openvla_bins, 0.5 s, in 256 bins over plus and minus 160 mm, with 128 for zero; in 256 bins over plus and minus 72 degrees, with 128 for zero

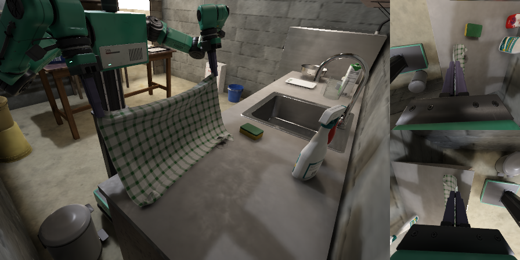R -247 -45 501, 16 92 36, -75 -12 65, 2. L 85 -246 850, 18 91 37, 75 12 -65, 2. Camera 1411, 5 -85 -53

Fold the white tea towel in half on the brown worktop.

106 49 103 123 132 122 1 107 48 104 123 131 123 1
